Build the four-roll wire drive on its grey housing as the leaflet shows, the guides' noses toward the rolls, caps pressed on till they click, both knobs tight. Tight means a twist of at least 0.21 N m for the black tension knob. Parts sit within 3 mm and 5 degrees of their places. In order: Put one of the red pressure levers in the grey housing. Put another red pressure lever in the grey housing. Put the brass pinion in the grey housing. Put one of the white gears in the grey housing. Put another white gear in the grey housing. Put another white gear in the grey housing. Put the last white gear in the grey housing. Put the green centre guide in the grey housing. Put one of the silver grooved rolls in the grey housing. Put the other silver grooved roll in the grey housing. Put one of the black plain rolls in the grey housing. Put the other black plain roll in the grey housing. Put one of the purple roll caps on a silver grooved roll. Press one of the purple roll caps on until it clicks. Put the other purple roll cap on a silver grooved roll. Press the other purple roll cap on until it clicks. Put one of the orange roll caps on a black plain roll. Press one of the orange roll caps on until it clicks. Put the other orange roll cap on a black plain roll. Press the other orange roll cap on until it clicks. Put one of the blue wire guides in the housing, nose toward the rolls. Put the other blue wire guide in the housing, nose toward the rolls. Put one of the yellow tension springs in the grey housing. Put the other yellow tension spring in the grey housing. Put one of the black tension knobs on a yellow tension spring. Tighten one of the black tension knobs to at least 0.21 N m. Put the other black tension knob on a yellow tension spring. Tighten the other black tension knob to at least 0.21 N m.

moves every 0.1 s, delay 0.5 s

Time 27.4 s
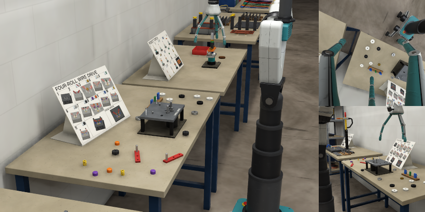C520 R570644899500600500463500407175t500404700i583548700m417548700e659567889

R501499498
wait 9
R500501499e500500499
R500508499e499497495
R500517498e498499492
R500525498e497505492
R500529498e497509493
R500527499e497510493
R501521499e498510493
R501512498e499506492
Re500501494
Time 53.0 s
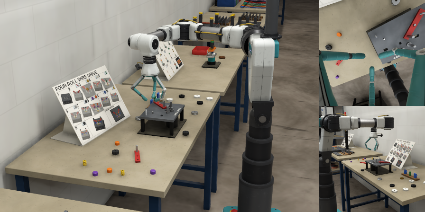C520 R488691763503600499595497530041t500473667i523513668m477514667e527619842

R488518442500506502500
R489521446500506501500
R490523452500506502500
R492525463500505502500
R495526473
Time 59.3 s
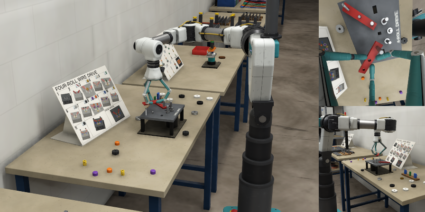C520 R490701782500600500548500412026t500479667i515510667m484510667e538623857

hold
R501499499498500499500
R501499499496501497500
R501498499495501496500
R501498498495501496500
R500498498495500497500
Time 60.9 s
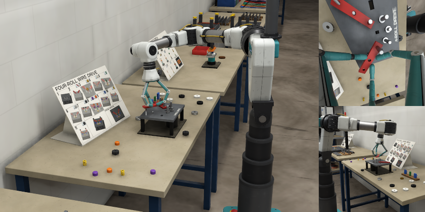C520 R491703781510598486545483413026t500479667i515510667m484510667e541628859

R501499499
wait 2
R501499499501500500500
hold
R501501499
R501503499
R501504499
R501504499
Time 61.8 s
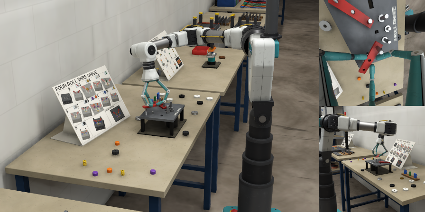C520 R491703781512598483545480413026t500479667i515510667m484510667e542629859

R501505499
R501505499
R501505499
R501505499
R501505499
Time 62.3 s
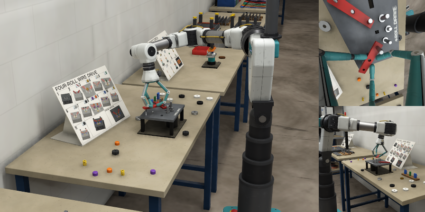C520 R491705781512598484545480413026t500479667i515510667m484510667e541629859

R501505499
R501504499
R501504499
R501505499
R501505499
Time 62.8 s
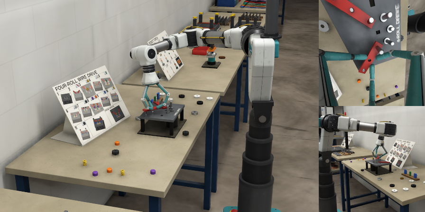C520 R491708781512598484545480413026t500479667i515510667m484510667e541631859

R501505499
R501505499
R501505499
R501505499
R501503499
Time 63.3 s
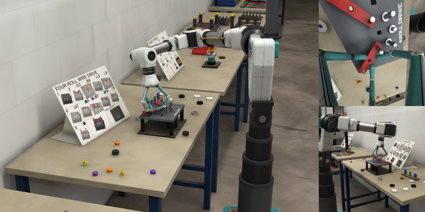C520 R491710781512598484545480413026t500479667i515510667m484510667e541632859

hold
R501498499
hold
hold
hold
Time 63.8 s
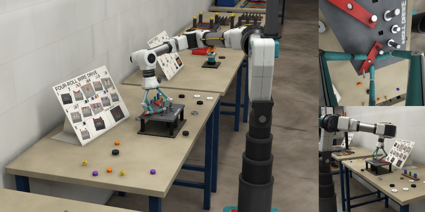C520 R491713781512598484545480413025t500479667i515510667m484510667e541633858

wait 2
R501500499i499498499
Rt500501499i501500499m499499499
Rt500498500i504502500m496501500
R501499499t500497501i506502501m495502501
R501498499t500496501i505502501m496502501
R501496499
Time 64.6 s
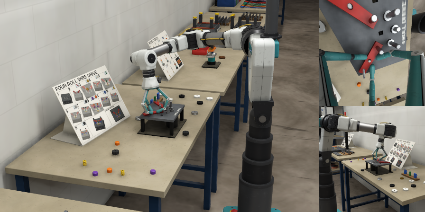C520 R491713781512598484545480413026t500479667i515510667m484510667e541633858

R501491499t500497501
R501484499t500499501
R501471498t500501500
R501461498
R501458498
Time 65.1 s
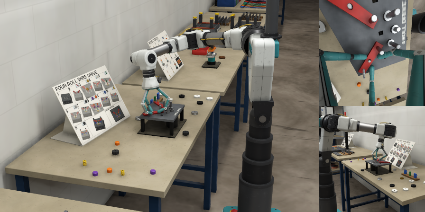C520 R491713781512598484545480413034t500477667i520512668m480512667e541633858

R501462499
R501472499
R500481499
R501490499
hold
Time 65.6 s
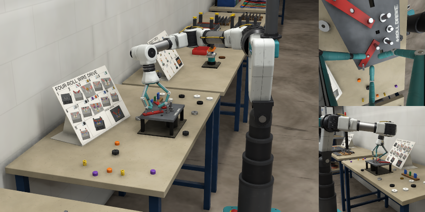C520 R491704781512598484545480413036t500475668i521512668m479512667e541630859

hold
hold
Rm500500501
Rt500491510i507504510m493504510
Rt500469526i525515526m474515526
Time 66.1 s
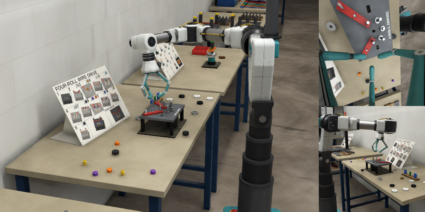C520 R491693781512598484545480413036t500476668i521512668m479512667e541625859

Rt500446529i546527529m453527529
Rt500449517i549528517m451528517
Rt500472505
Rt500485499i512507499m488507499
Rt500493499m497502500
hold
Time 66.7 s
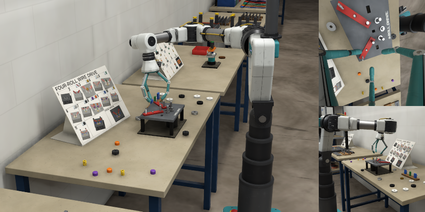C520 R491693781512598484545480413085t500450690i542524690m458524690e541625859

R501498498t500503500i497498500m503498500
R501495499t500510500i492495500m509495500
R501492500t500512500i489494500m510494500
R501491502t500512500i490494500m510494500
R502492504501499500500t500512500i490494500m510494500
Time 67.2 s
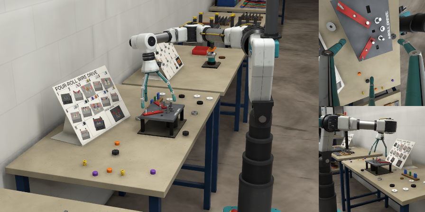C520 R491693781512598484545480413175t500404699i583548699m416548699e541625859

R503494506t500512500i490494500m510495500
R503495508t500512500i490494500m510495500
R503497511t500512500i490494500m510494500
R504497516501499501500t500512500i490494500m510494500
R506499525502498501500t500512500i490494500m510494500
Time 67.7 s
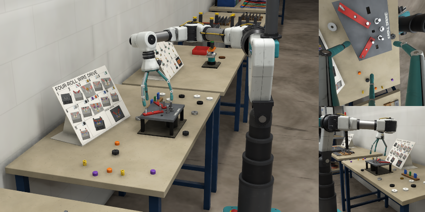C520 R491690782512598484545480413147t500420700i569540700m430540700e541624859

R509500534502497501500t500512500i490494500m510494500
R511503545502497501500t500512500i490494500m510494500
R513505552503496502500t500512500i490494500m510494500
R513507557503496503500t500512500i490494500m510494500
R513508557503496503500t500512500i490494500m510494500e540496525
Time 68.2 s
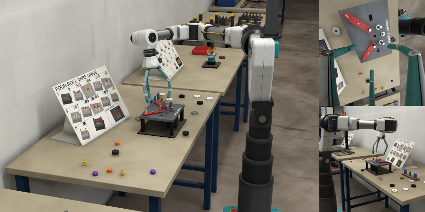C520 R492689787511598485547482414107t500441700i552530699m447531700e544623862

R513509557503496502500t500512500i490494500m511494500
R513511556504496502500t500511500i490494500m511494500
R513516555504496502500t500505500i491495500m510494500
R513520554503496503500t500503500i495498500m505497500
R512524552503496503500t500503499i498499499m502498499
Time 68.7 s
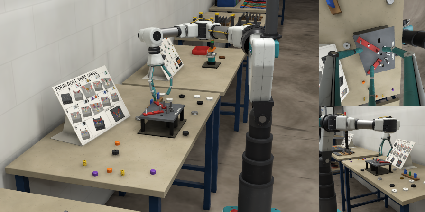C520 R497692810509599489552486416068t500462700i536520699m464521700e557623872

R513527551503496503500t500501500i499499500m501500500
R512529550503496503500
R512530548503496503500
R511530546503496502500
R510529542503496502500
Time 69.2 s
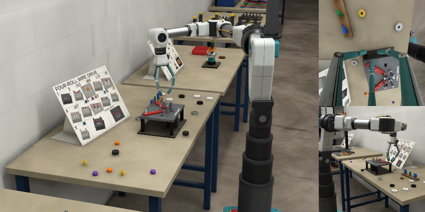C520 R502699836506600494558492419039t500475700i523513699m478513700e574623881

R509526535503497502500
R507522528502498502500
R506518519
R504515511
R502511504
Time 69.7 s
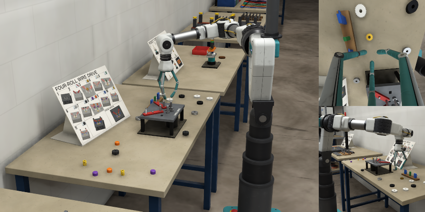C520 R507713858503600498563497422037t500475700i522512699m479513700e588624885

R501507501
hold
R501501499
hold
hold
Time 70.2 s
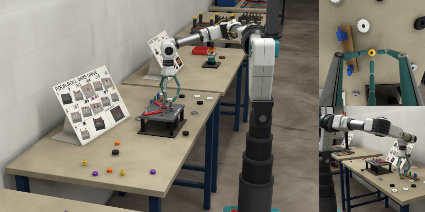C520 R509723869501600500565499424037t500475700i522512699m479513700e593625886

hold
hold
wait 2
R500498498
hold
hold
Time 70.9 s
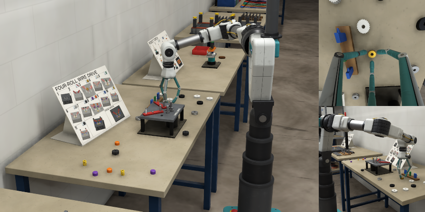C520 R509725870501600500565500424037t500475700i522512699m479513700e593626886

hold
R502501499500500501500
R502505499
R502508499
R502509499
R501507499
R501504499
hold
R501500499
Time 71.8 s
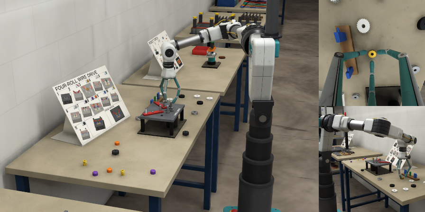C520 R509725869500600500565500424037t500475700i522512699m479513700e593626886

hold
hold
hold
Rm500499500
R501499500
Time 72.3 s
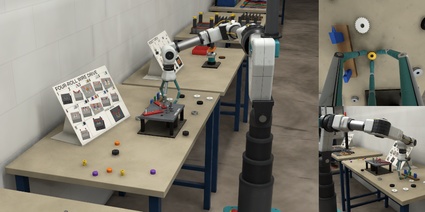C520 R509729869500600500565500424037t500475700i522512699m479513700e592627886

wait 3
Rt500503500i498499500m502498500
Rt500505500i496498500m504497500
Rt500505500i496498500m504497500
Rt500505500i496498500m504498500
Rt500505500i496498500m504498500
Rt500505500i496498500m504498500
Rt500502499i498499499m502499499
Rt500506498i492495497m508496497
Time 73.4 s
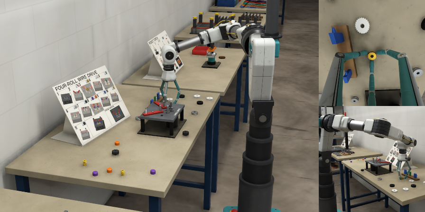C520 R509729870500600500565500424032t500478700i520511699m480511699e592627886

Rt500510496i487492495m513493495
Rt500511496i486492495m514492495
R501498498
R501492498i486492495m513491495
R501485496500499500500t500509497
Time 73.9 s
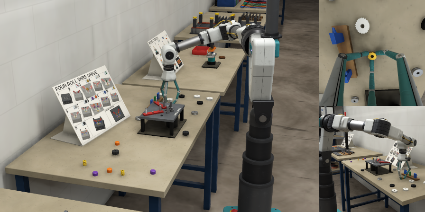C520 R509729870500600500565500424024t500483700i517510700m483510700e592627886

R501474490500496501500
R502467480500494500500
R502463467500491500500
R502464455500490500500e495492500
R503467447500489500500
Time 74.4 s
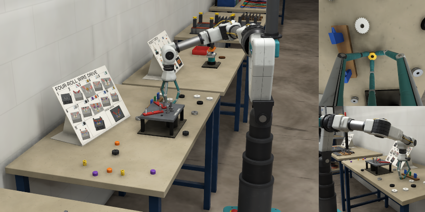C520 R509728870500600500565500424022t500485699i516509699m485510699e592627886

R503470444500489500500
R504472442500489499500
R504473442500489499500
R504473442500489499500
R503473442500489500500
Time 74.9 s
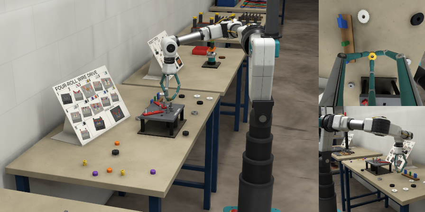C520 R510715859499600500572501431022t500484699i516509699m485509699e593624886

R503473442500489500500e467496489
R503473442500489500500e466494488
R504475441500489499500e462494485
R504478441500489499500
R504486443500489499500
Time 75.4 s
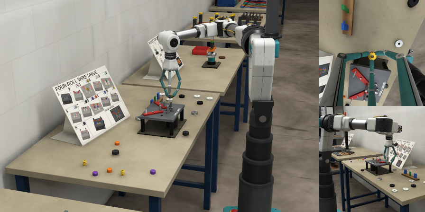C520 R511703834499600501583501444021t500484699i515509699m484509699e583623884

R503494447499490500500
R503508460499492500500
R502520474499494500500i486492495m514493495
R502524487500496500500
R501520495
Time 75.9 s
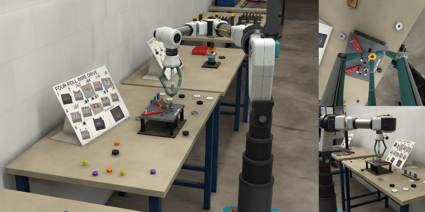C520 R512692808500600501592501460021t500484699i515509699m484509699e565621877

R502513498
R501508499
R501504499
hold
R501500499
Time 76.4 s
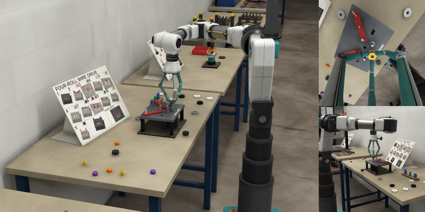C520 R512696792500600501596500471021t500485699i515509699m485509699e553624870

hold
hold
hold
R500499499
R500500499
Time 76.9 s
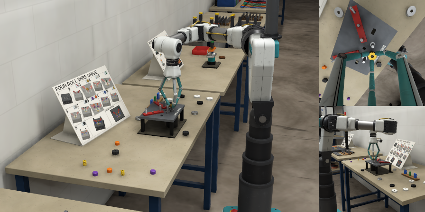C520 R512700791500600501596500472021t500485699i515509699m485509699e553626870

R500502499
R500504499
R500505499
R501505499
R501504499
R501504499
R501505499
R501504499
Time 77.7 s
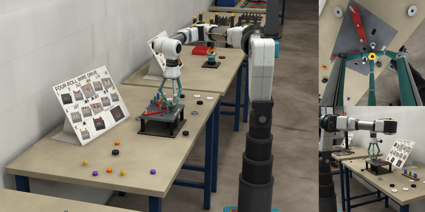C520 R512701792500600501596500472021t500485699i515509699m485509699e553626869

hold
hold
R501501499t500506498i489494496m511494496
Rt500502500i496498499m504498499
Rt500499500i501500500m499500500
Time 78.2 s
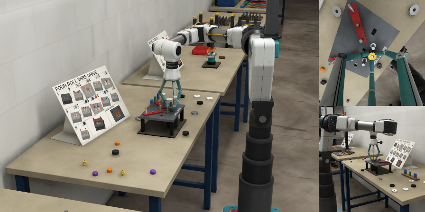C520 R512704792500600501596500472021t500485699i515509699m485509699e553627869

R501500499t500499500i501501500m499501500
Rt500498500i501501500m498501500
R501497499t500498500i502501500m498501500
R501490499t500494500i505503500m496503500
R501482499t500490500i507504500m493504500e502490502
R501471499i506503500
R501461501500501500500
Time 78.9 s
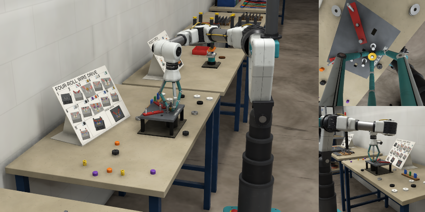C520 R512705792500600501596500472025t500482699i517510699m483510699e553628869

R501452510500504500500
R501450521500507500500t500499500
R500462538500508500500
R500480551500509500500
R500496560500509499500
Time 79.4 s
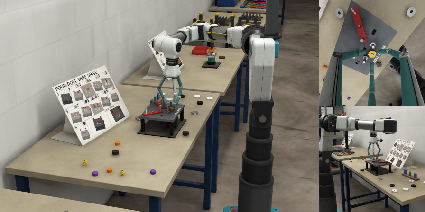C520 R512698792500600500596501471044t500472699i525514699m476514699e553625870

R500505562500509500500
R500511562501508500500
R500513561501508500500e545500516
R500515561501509500500
R499516561501509500500
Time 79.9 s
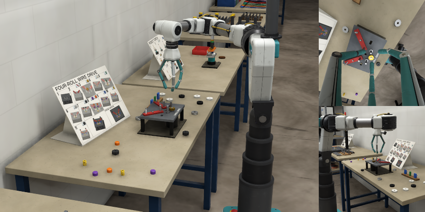C520 R512682807499600500592501461045t500471699i525515699m475514699e563618876

R500517561501509500500
R500516561500508501500
R500516561500509501500
R500516561501509501500
R500516560501509500500
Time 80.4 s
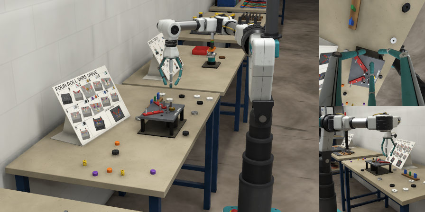C520 R511688835500600500586500449045t500471699i525515699m475514699e583619884

R499517560501508500500
R500521558501508500500
R500526554501508501500
R500534544501509501500
R500540533501508501500
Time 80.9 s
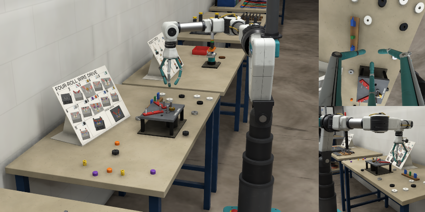C520 R511696864500600500578500438045t500471699i525515699m475514699e596620887

R501541520501506500500
R501537511501505500500
R501528503
R501521500
R501513499
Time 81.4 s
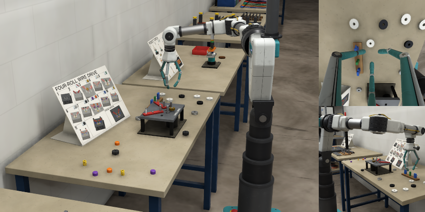C520 R511708888500600500569500428045t500471699i525515699m475514699e599621887

R501508499
hold
R501501498
hold
hold
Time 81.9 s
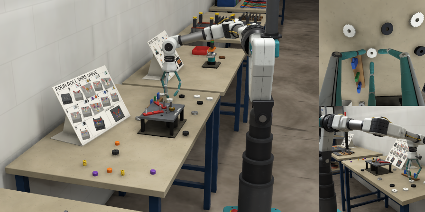C520 R511723892500600500565500424045t500471699i525515699m475514699e597625887

hold
hold
hold
hold
hold
hold
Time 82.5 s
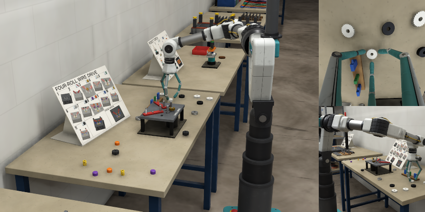C520 R511725892500600500565500424045t500471699i525515699m475514699e596625887

R501503499e497497500
R501508499e496501499
R501508499e496503499
R502507499e498504499
R501503499e498500500
Re498499500
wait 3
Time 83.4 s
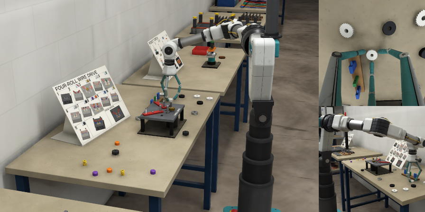C520 R511728892500600500565500424045t500471699i525515699m475514699e595625887

Rt500502500i498499500m501499500
Rt500504500i496498500m503498500
Ri496498500
Rt500504500i496498500m503498500
Rt500504500i496498500m503498500
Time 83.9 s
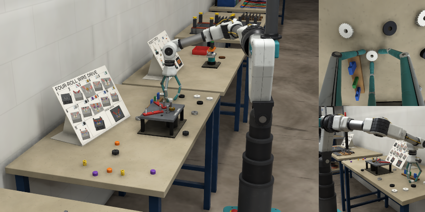C520 R511729893500600500565500424045t500471699i525515699m475514699e595625887

Ri496498500m503498500
Rt500499500i501500500m503498500
Rt500503499i496497499m504498499
Rt500508498i490494497m509495497
hold
R501497499
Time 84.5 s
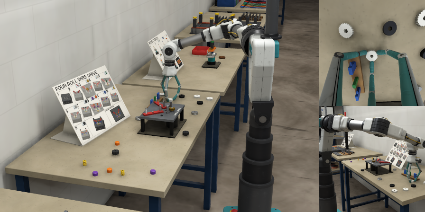C520 R511729893500600500565500424034t500477699i520512699m479512699e595625887

R501491499
R501483498
R501471496500497501500
R501461492500493500500
R501453481500487500500
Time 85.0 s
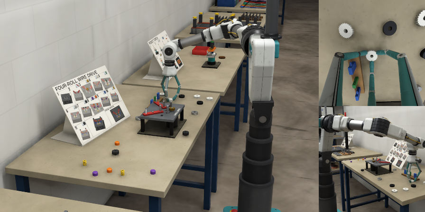C520 R511729893500600500565500424031t500478699i519511699m481511699e595625887

R501451468500481500500
R501458454500477500500
R502467446500475499500
R502475440500475499500
R502480437500475499500
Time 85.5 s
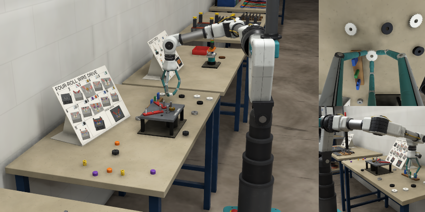C520 R511718891499600500569501428031t500478699i519511699m481511699e598623887

R502482435500475499500
R501483435500475499500
R501483436500476500500
R501483436499476500500
R502483436499475500500e471497493
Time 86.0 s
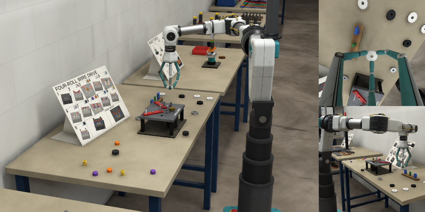C520 R511702869499600501590501457031t500478699i519511699m481511699e599621887

R502483436499475499500
R502483436500475499500
R502484436500476500500
R502486438500477500500
R502491443499479500500
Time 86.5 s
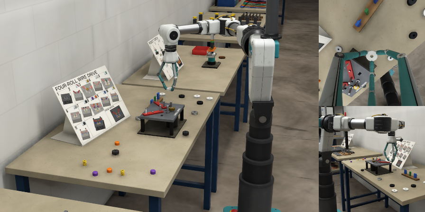C520 R511695841499600501600501494031t500478699i519511699m481511699e589621886

R502500452499482499500
R502509462500486500500
R501515476500491500500
R501516488e496503498
R501513496e502502501
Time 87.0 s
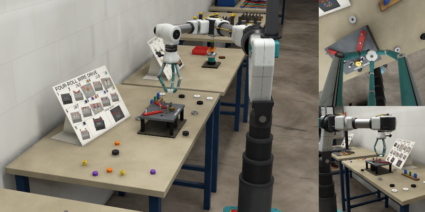C520 R511688812499600501595500532031t500478699i519511699m481511699e571620880

R501508498
R501504499
R501502499
hold
hold
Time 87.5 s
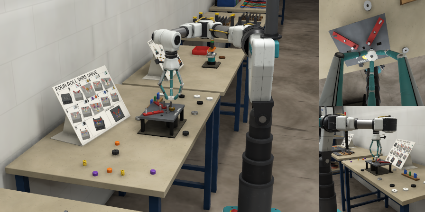C520 R511694800500600501588500547031t500478699i519511699m481511699e559622874

hold
hold
hold
R500499499
R500501499
R501503499
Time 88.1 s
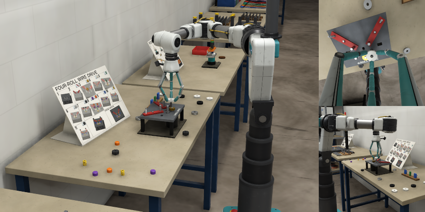C520 R511696800500600500588500547031t500478699i519511699m481511699e559622874

R501505499
R501505499
R501505499
R501505499
R501505499
R501505499
R501505499
R501505499
